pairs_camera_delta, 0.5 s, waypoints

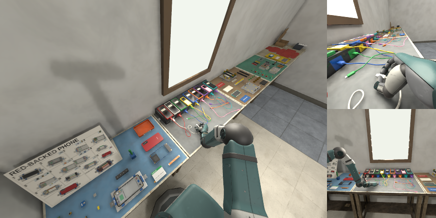R 297 147 960, -40 -8 91, 83 -45 33, 2, tips 19 34 106, 19 57 107, 6 45 69. Base. Head 52 50. Camera 826, 0 -64 -76

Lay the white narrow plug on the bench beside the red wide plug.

position x=-3 y=-6 z=-7 rotation rx=-1.9 ry=-0.9 rz=+0.7 grip=-2 thumb thumb_x=+1 thumb_y=+18 thumb_z=-9 index index_x=+3 index_y=-16 index_z=-10 middle middle_x=+0 middle_y=+1 middle_z=-5 | base forward=+0 left=+0 turn_left=+0.0
